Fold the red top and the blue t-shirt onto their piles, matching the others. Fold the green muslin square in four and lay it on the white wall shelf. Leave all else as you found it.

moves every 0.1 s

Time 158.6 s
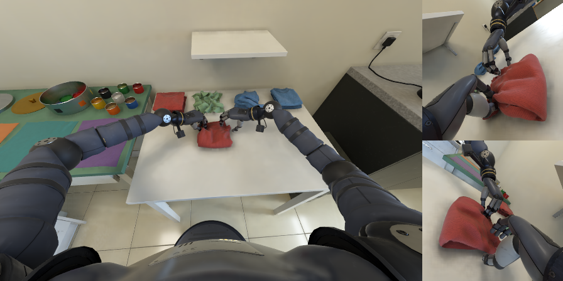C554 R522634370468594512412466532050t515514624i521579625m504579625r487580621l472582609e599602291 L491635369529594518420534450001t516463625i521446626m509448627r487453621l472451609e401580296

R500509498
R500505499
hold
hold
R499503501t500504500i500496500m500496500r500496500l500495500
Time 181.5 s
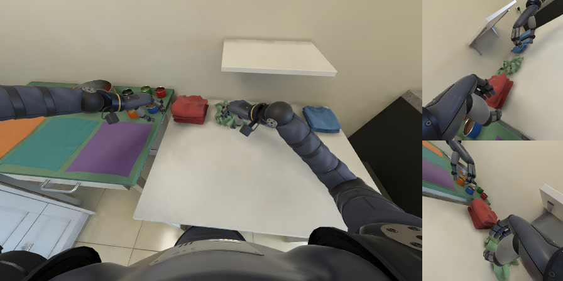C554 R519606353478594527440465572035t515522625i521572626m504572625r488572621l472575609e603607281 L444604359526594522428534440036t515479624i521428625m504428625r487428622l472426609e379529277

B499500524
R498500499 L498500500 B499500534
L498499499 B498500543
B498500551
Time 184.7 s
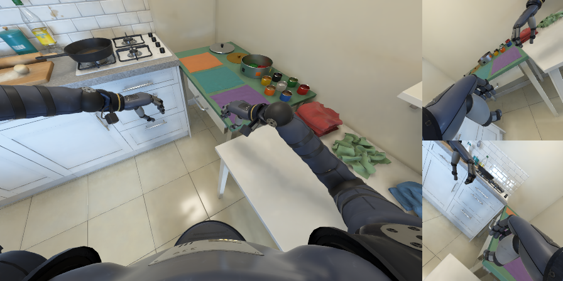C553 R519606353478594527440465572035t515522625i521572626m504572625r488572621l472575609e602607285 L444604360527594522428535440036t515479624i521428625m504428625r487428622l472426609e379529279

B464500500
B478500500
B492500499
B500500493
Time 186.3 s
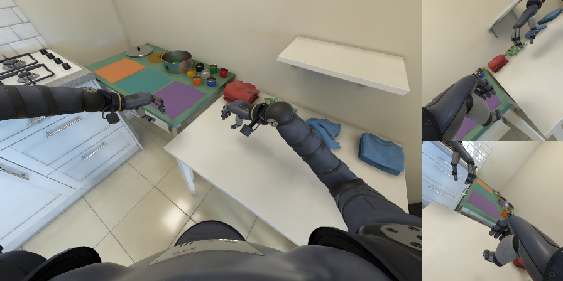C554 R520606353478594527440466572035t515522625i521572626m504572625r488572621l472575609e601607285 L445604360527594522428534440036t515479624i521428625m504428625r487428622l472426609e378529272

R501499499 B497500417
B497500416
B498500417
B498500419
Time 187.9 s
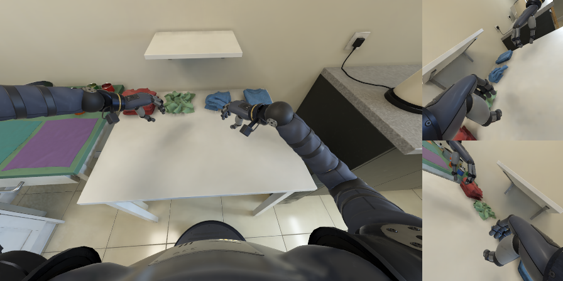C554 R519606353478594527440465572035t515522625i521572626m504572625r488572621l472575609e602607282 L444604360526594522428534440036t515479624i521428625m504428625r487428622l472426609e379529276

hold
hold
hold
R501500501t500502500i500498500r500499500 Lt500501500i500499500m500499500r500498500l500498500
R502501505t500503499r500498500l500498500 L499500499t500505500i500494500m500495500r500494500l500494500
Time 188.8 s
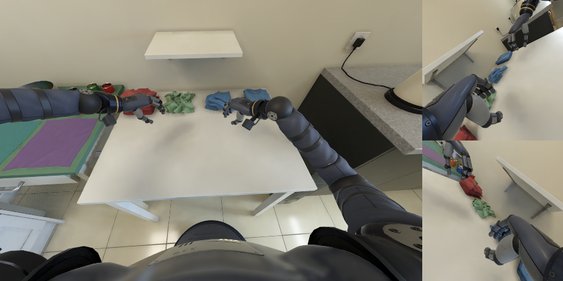C554 R522608360478594525438467571029t515526624i521569626m504571626r488570621l472573609e602605284 L443604357528593523428536441046t515483624i521422625m504423625r487422622l472420609e377530274

R510508529499498498500t500498500 L497498491501502499500e491508489
R510508529499498498500 L497498490501502498500
R509508528498498499500 L496499491
R509509527498498499500 L496498491501501499500
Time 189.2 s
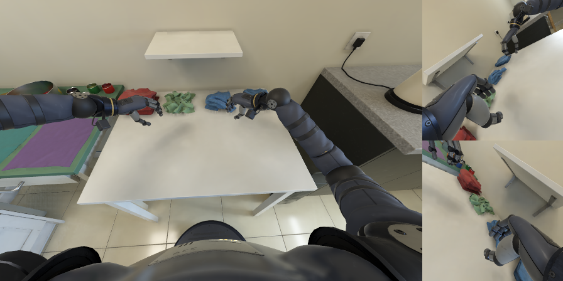C554 R526611371480595522435470570031t515524624i521569626m504570625r488570621l472573609e600602290 L442603354530593523427538443047t515484624i521422625m504423625r487422622l472420609e374533269

R509509527499498499500 L497498490501502499500e492507488
R508509527499498499500 L497498490e492509488
R507509526499498498500 L496498490501501498500e493507488
R505509525499497498500 L496498491501501498500e493507488
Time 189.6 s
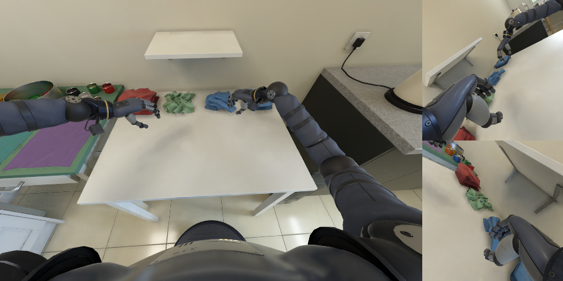C554 R530616384481596519432473568031t515524624i521569626m504570625r488570621l472573609e596599295 L441602349532592524427540445047t515484624i521422625m504423625r487422622l472420609e371535264

R505509525 L497498491501501499500e494507489
R504510524499498499500 L498498490501502499500e494507488
R504511523499498498500 L497498489501502498500e494507487
R503510523 L496497490501501498500e493508485
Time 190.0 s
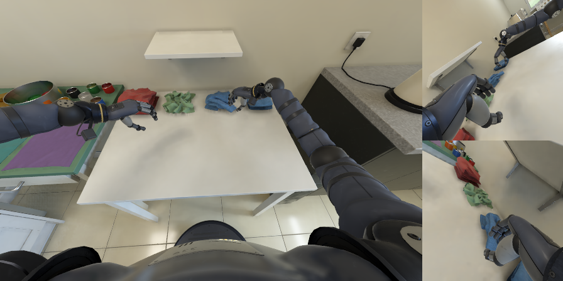C554 R531620394482597516429476566031t515524624i521569626m504570625r488570621l472573609e589596302 L439601345534590525427543447047t515484624i521422625m504423625r487422622l472420609e368538259

R503510523499499499500 L497497490502501497500e493512485
R503511522499499499500 L497497489502502497500e494512486
R502512521500499499500 L497497490502502497500e495511487
R502512519500499499500 L497497491502501498500e496510488
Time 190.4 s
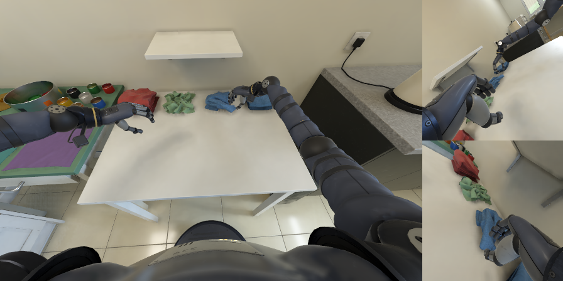C554 R533625404483598515428478565031t515524624i521569626m504570625r488570621l472573609e581592308 L438600341539588527427547450047t515484624i521422625m504423625r487422622l472420609e365544252

R501511517500499499500 L498497491501501498500e496508487
R501508513500499499500 L498497492501501498500e497508490
R500505509 L498498495
R500502505
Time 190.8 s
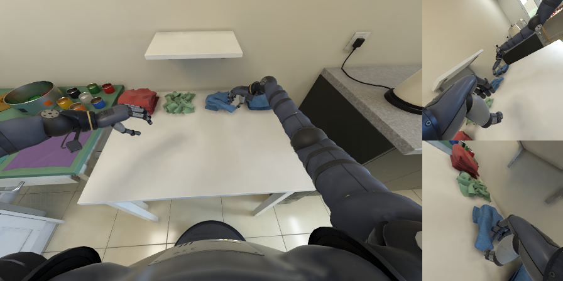C554 R533629410484598514426479564031t515524624i521569626m504570625r488570621l472573609e574587312 L437599338541587528428550452047t515484624i521422625m504423625r487422622l472420609e364547248

R500501501
hold
hold
hold
hold
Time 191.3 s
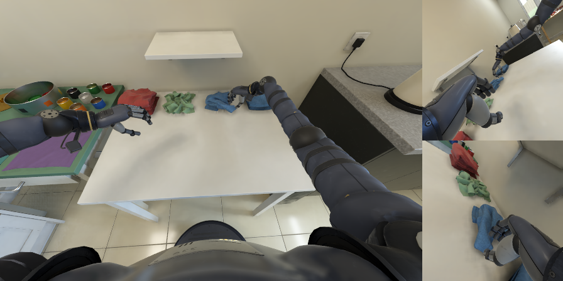C554 R533630410484598514426479564031t515524624i521569626m504570625r488570621l472573609e574587313 L437599338541587528428550452047t515484624i521422625m504423625r487422622l472420609e364547248

hold
R501500500
hold
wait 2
R500505500499500499500
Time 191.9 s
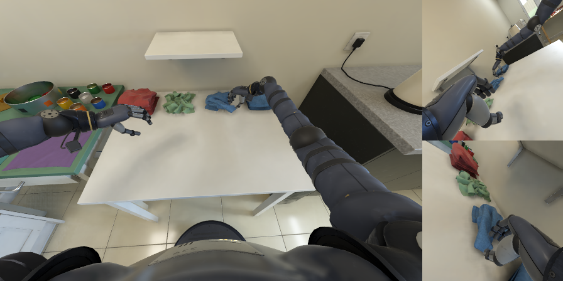C554 R533630410484598514426479564031t515524624i521569626m504570625r488570621l472573609e574587313 L437599338541587528428550452047t515484624i521422625m504423625r487422622l472420609e364547248

R500511500498500498500
R500514500498500497500
R500513501498500497500
R500513501498500498500
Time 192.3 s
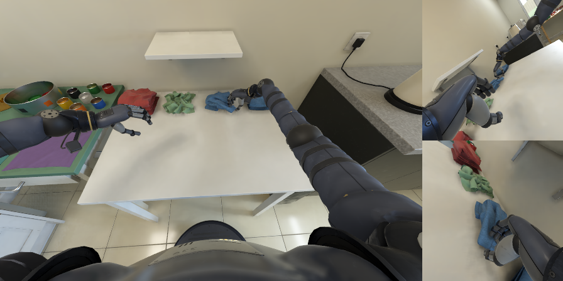C554 R533634410487599511426483565031t515524624i521569626m504570625r488570621l472573609e570586314 L437599338541587528428550452047t515484624i521422625m504423625r487422622l472420609e364547248

R501512501498500498500 L500500499
R501508500
hold
hold
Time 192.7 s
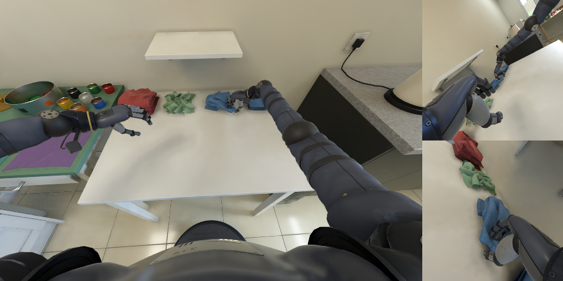C554 R534638411489599509425486565031t515524624i521570626m504570625r488570621l472573609e568584315 L437599338541587528428550452047t515484624i521422625m504423625r487422622l472420609e364547248

hold
R500502500t500504500i500494499m500495500r500495500l500495500
R499503501
Ri500494500r500495500l500495500
R498503501t500504500i500496500m500495500r500495500l500494500
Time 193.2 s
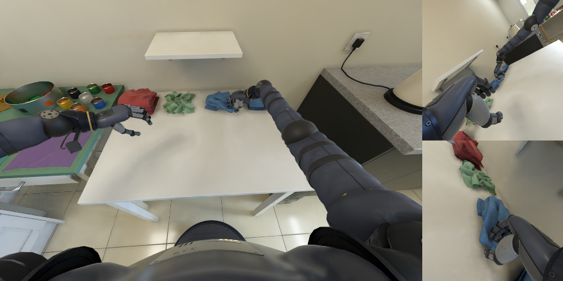C554 R533638411490599509425486565024t515526624i521565625m504566625r488566621l472569609e567583316 L437599338541587528428550452047t515484624i521422625m504423625r487422622l472420609e364547248

Rt500504500i500496500m500495500r500495500l500494500
R498503501i500495500r500495500l500494500
R499503501t500504500i500496500m500495500r500495500l500494500
R499503501t500504500i500495500m500495500r500495500l500494500
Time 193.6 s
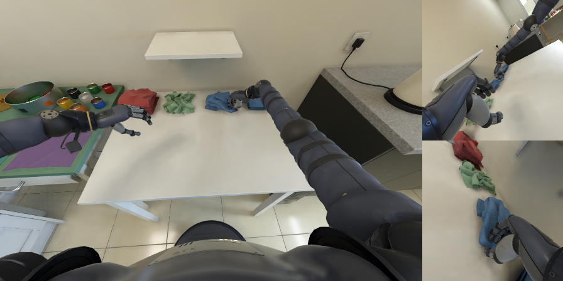C554 R533638411489599509425486565016t515529624i521559625m504561625r488560622l472561609e566582316 L437599338541587528428550452047t515484624i521422625m504423625r487422622l472420609e364547248

R499503501t500505500i500495500m500495500r500495500l501494500
R498503501t500505500i500495500m500495500r500495500l501494500
R499503501t500505500i500495500m500495500r500495500l500494500
R499503501t500505500i500494500m500495500r500495500l500494500
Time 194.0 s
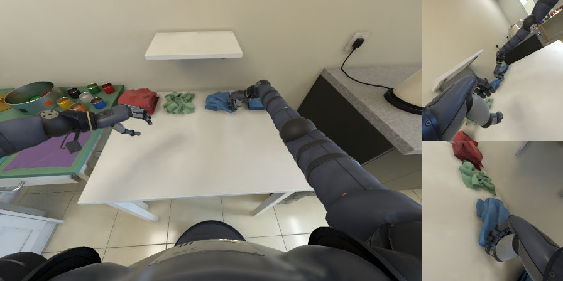C554 R532638412490599509425486565006t515534625i521554626m504554626r488554622l472553610e565582317 L437599338541587528428550452047t515484624i521422625m504423625r487422622l472420609e364547248

Rt500506500i500494499m500495500r500495500
Rt500506500i500494499m500495500r500495500
Rt500507500m500495500
R500504500t500509499
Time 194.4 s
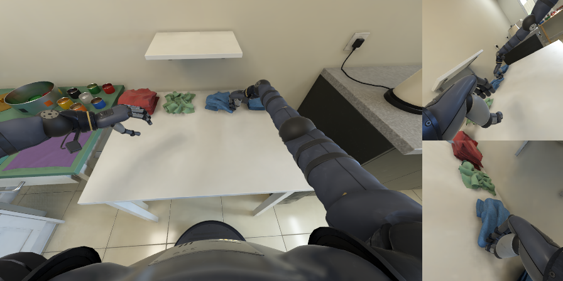C554 R532638412489599509425486565000t515536626i521550626m504550627r488548622l472549610e564581317 L437599338541587528428550452047t515484624i521422625m504423625r487422622l472420609e364547248

Rt500512497i499494498m500496498
Rt502527489i498487494m501492495
Rt504539480i497479490m501488493
Rt505542477i498476488m501487493
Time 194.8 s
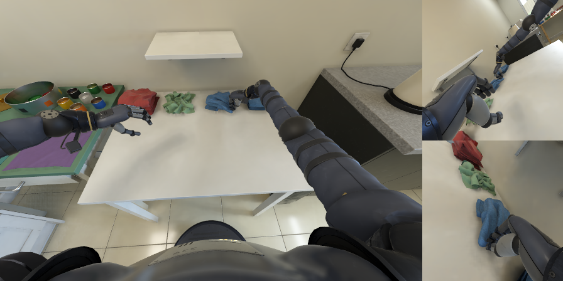C554 R532638412489599509425486565000t515538626i519551626m505549626r488547622l472549610e564581317 L437599338541587528428550452047t515484624i521422625m504423625r487422622l472420609e364547248

hold
R500502498m498487493
R500498495500500501500
R500492491501500501500
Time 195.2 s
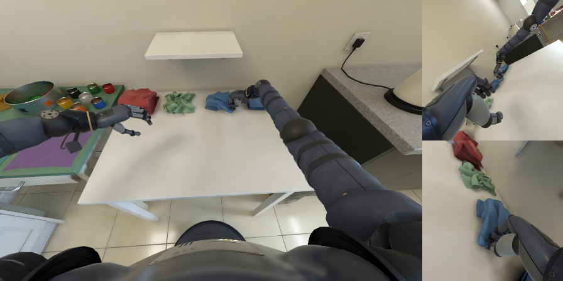C554 R532638411489599509425486565000t516539625i521550626m505549626r488547622l472549610e566583316 L437599338541587528428550452047t515484624i521422625m504423625r487422622l472420609e364547248

R500484486502500502500
R499478482502500503500 L501499500
R499475478502500504500
R498475477503500504500
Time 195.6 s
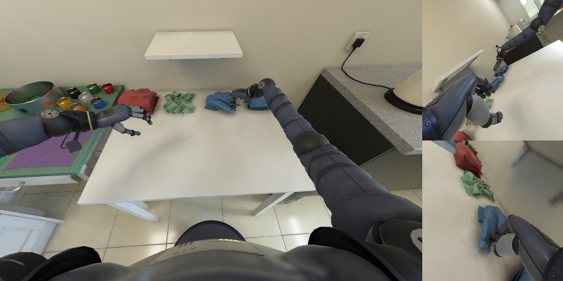C554 R532629404486598513426481565000t516539625i521550626m505548626r488547622l472549610e579592309 L437599338541587528428550452047t515484624i521422625m504423625r487422622l472420609e364547248

R497477476502499503500
R497478475502498503500
R497478474502498504500
R498479473502498504500
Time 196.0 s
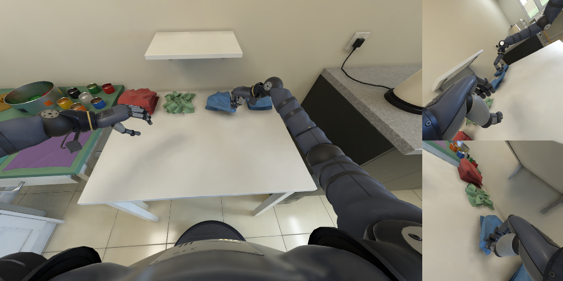C554 R530620395482597516426476563000t516539625i521550626m505548626r488547622l472549610e589596302 L437599338541587528428550452047t515484624i521422625m504423625r487422622l472420609e364547248

R498479473502498504500e521504486 L500500499
R497479474502498503500e520502487
R497478474502498503500
R497477476502498503500
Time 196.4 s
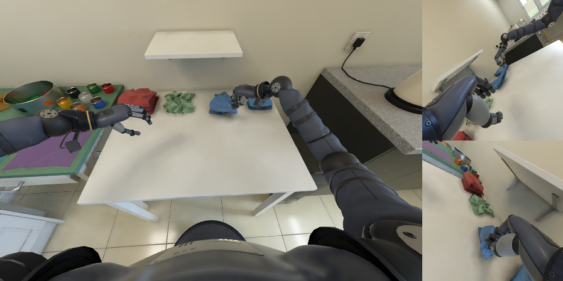C554 R529609382476595520426469560000t516540625i521550626m505548626r488547622l472549610e598597296 L437599338541587528428550452047t515484624i521422625m504423625r487422622l472420609e364547248

R497477477502498504500
R496476478503498504500
R496475479503498505500
R497473480503498505500
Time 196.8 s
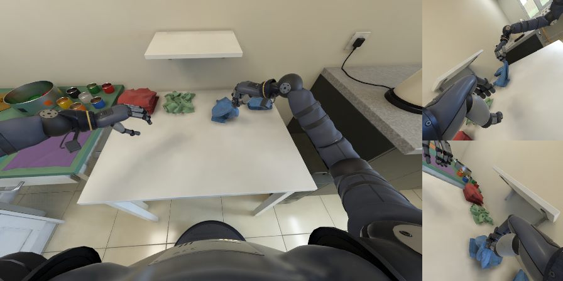C554 R527599373470593523426462556000t516540625i521550626m505548626r488547622l472549610e603597292 L437599338541587528428550452047t515484624i521422625m504423625r487422622l472420609e364547248

R497473480503497505500
R497472481503497505500
R496471483503498505500
R496471485503498504500
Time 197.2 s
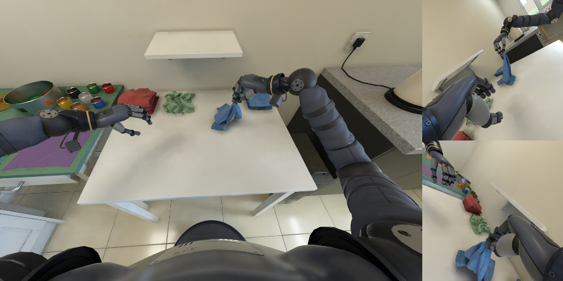C554 R526588365464589526427455552000t516540625i521550626m505548626r488547622l472549610e606596290 L437599338541587528428550452047t515484624i521422625m504423625r487422622l472420609e364547248

R495470486503497505500
R495470488503497505500
R495470490503498505500
R495469491503498507500
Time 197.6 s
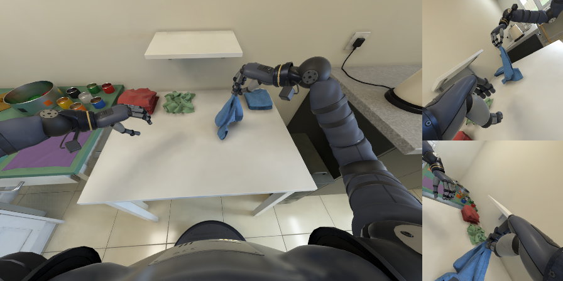C554 R523573359456585529429447547000t516540625i521551626m505548626r488547622l472549610e607593291 L437599338541587528428550452047t515484624i521422625m504423625r487422622l472420609e364547248

R495469492504498507500 L500500500
R495468493504498506500
R495469494503498505500
R495474495502498505500
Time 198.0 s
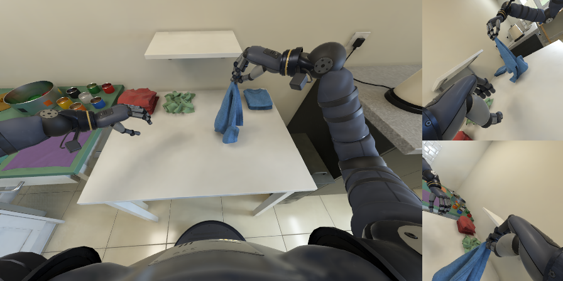C554 R521560356448579532433439542000t516540625i521550626m505548626r488547622l472549610e606591294 L437599338541587528428550452047t515484624i521422625m504423625r487422622l472420609e364547248

R497480497502499504500
R498487499
R499494500501500501500
hold
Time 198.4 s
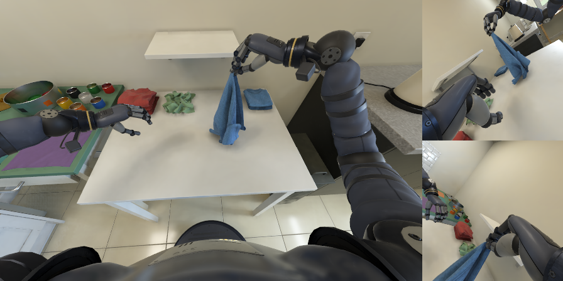C554 R519554356445577533435436540000t516540625i521550626m505548626r488547622l472549610e605589296 L437599338541587528428550452047t515484624i521422625m504423625r487422622l472420609e364547248

hold
hold
hold
hold
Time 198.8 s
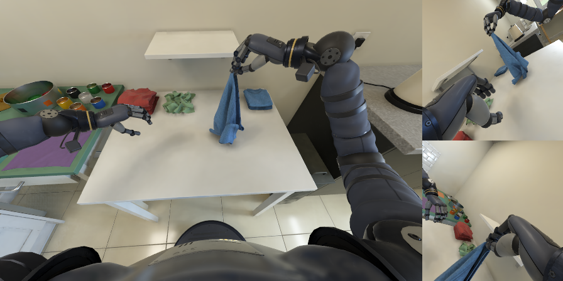C554 R519554356445576533435436540000t516540625i521550626m505548626r488547622l472549610e605589296 L437599338541587528428550452047t515484624i521422625m504423625r487422622l472420609e364547248

hold
hold
hold
hold
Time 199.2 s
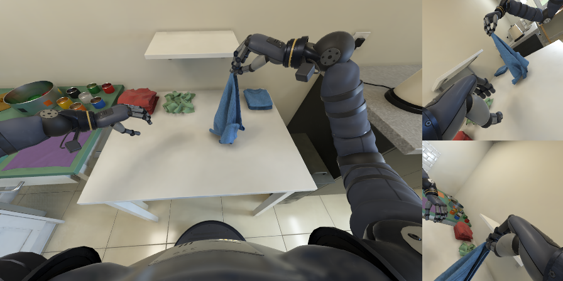C554 R519554356445576533435436540000t516540625i521550626m505548626r488547622l472549610e605590296 L437599338541587528428550452047t515484624i521422625m504423625r487422622l472420609e364547248

hold
hold
hold
hold
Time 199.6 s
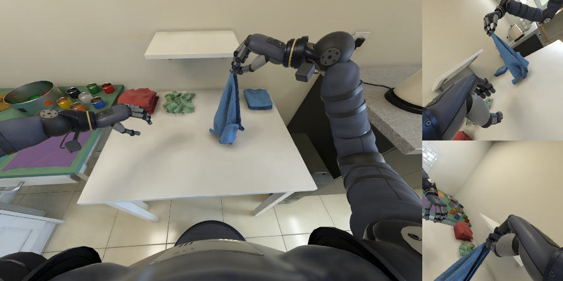C554 R519554356445576533435436540000t516540625i521550626m505548626r488547622l472549610e605590296 L437599338541587528428550452047t515484624i521422625m504423625r487422622l472420609e364547248

hold
hold
hold
hold
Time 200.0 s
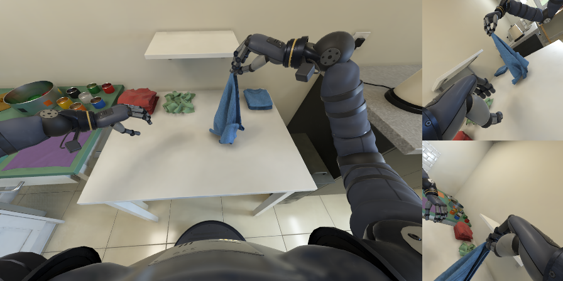C554 R519554356445576533435436540000t516540625i521550626m505548626r488547622l472549610e605590296 L437599338541587528428550452047t515484624i521422625m504423625r487422622l472420609e364547248

hold
hold
hold
hold
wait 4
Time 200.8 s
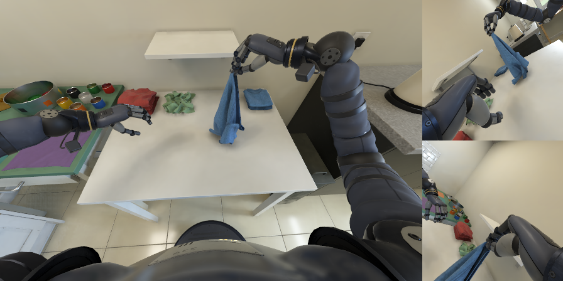C554 R519554356445576533435436540000t516540625i521550626m505548626r488547622l472549610e605590296 L437599338541587528428550452047t515484624i521422625m504423625r487422622l472420609e364547248

R501496501
R502492502
R503486505
R504482507501500501500
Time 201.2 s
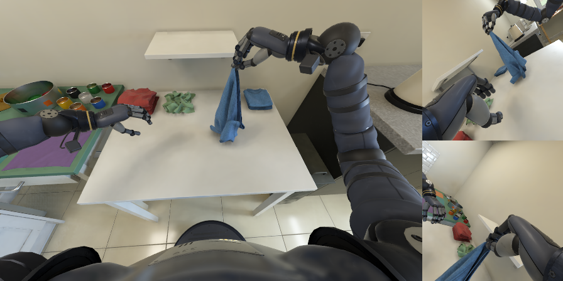C554 R520550357445576533435435540000t516540625i521550626m505548626r488547622l472549610e604587297 L437599338541587528428550452047t515484624i521422625m504423625r487422622l472420609e364547248

R506480509501500502500
R507481510
R507482512501500501500
R507484513501500501500
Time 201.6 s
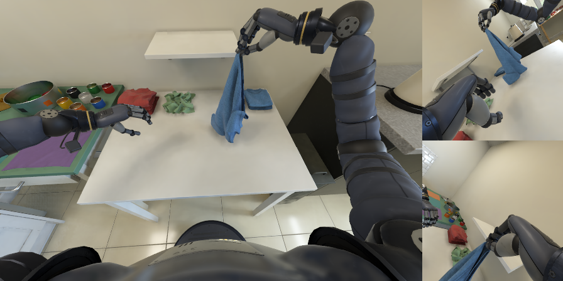C554 R523543361443575534436434539000t516540625i521550626m505548626r488547622l472549610e603583301 L437599338541587528428550452047t515484624i521422625m504423625r487422622l472420609e364547248

R508486514
R508488515
R509489516
R510490518
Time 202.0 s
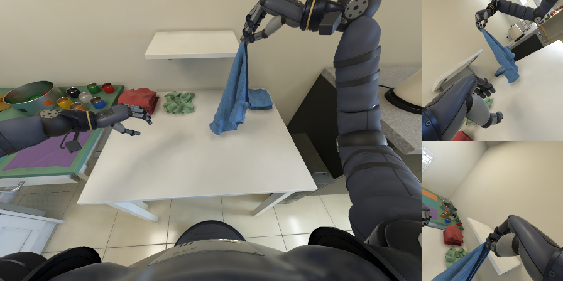C554 R526537368443575534436433539000t516540625i521551626m505548626r488547622l472549610e601579304 L437599338541587528428550452047t515484624i521422625m504423625r487422622l472420609e364547248

R510491518
R509493517
R507495514
R504497510
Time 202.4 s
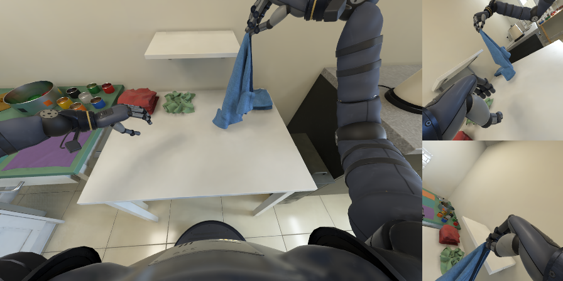C554 R530534376443575534436433539000t516540625i521551626m505548626r488547622l472549610e599575307 L437599338541587528428550452047t515484624i521422625m504423625r487422622l472420609e364547248

R502499505
hold
hold
hold
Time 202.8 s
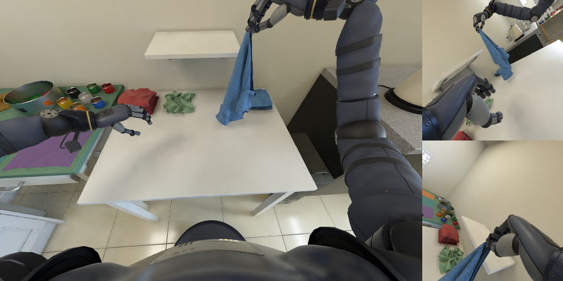C554 R531534376443575535436433539000t516540625i521551626m505548626r488547622l472549610e598574308 L437599338541587528428550452047t515484624i521422625m504423625r487422622l472420609e364547248

hold
hold
hold
hold
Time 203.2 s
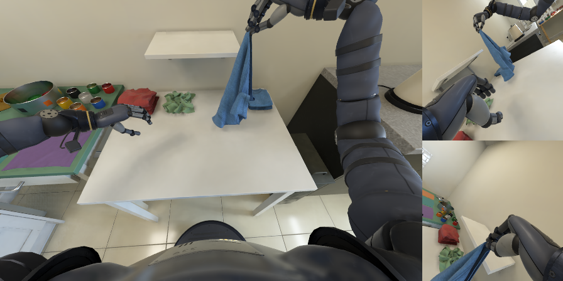C554 R531534376443575535436433539000t516540625i521551626m505548626r488547622l472549610e598574308 L437599338541587528428550452047t515484624i521422625m504423625r487422622l472420609e364547248

hold
hold
hold
hold
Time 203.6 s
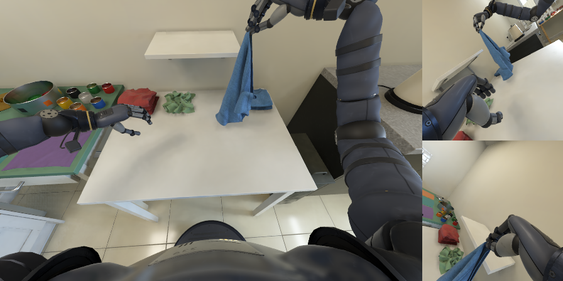C554 R531534376443575535436433539000t516540625i521551626m505548626r488547622l472549610e598574308 L437599338541587528428550452047t515484624i521422625m504423625r487422622l472420609e364547248

hold
hold
hold
hold
